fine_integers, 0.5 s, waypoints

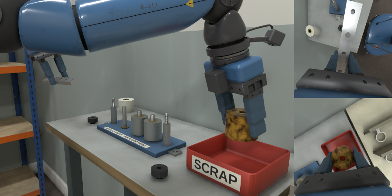R 468 -482 99, 28 -12 -95, -41 -91 0, 60. L 405 84 141, 28 -12 -95, -95 10 -30, 32. Base. Camera 30 -657 239, 71 67 -21, 69 -73 -1
46829,-48168,9883,29755,-6376,4681,5993,40496,8449,14109,-19791,22222,-4239,3170,0,0,0

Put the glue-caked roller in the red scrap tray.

46834,-48104,8729,29704,-6399,4728,4999,40466,8508,14170,-19789,22219,-4255,0,3,13,1
